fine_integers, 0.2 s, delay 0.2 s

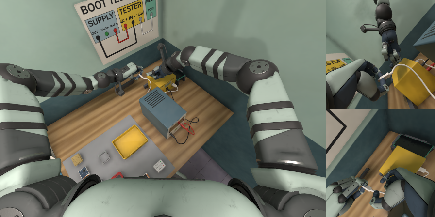R 605 92 962, -16 91 -39, 62 -21 -75, 15, tips 14 20 91, 14 59 91, 5 37 62, -8 34 55. L 620 130 953, 40 -46 -79, -53 59 -61, 0, tips 15 -29 90, 16 -44 91, 6 -37 53, -9 -36 47. Base. Head 1 60. Camera 123 3 1469, 50 1 -87, 2 -100 0
60487,9171,96182,-18296,-7659,-2838,1494,1375,2007,9078,1403,5871,9141,526,3652,6211,-814,3359,5509,61952,12972,95301,-9965,25951,-8854,0,1470,-2880,8978,1584,-4414,9143,578,-3748,5272,-878,-3590,4718,0,0,0,239,10466

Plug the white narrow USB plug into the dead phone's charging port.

60340,11875,95653,-17694,-7263,-2944,1507,1373,2055,9023,1389,5879,9144,525,3650,6200,-814,3359,5505,61954,12966,95303,-9964,25953,-8855,33,1567,-3471,8737,1741,-3733,8707,576,-3698,5335,-875,-3555,4787,0,-3,-1,232,10449
